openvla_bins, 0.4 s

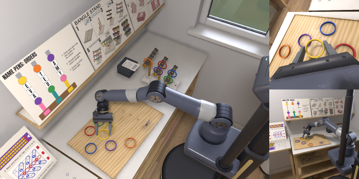R -184 259 1375, 1 99 12, -100 0 6, 66. Base. Camera 2078, 0 -64 -77

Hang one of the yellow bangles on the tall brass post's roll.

192 72 130 156 167 111 132 128 128 128
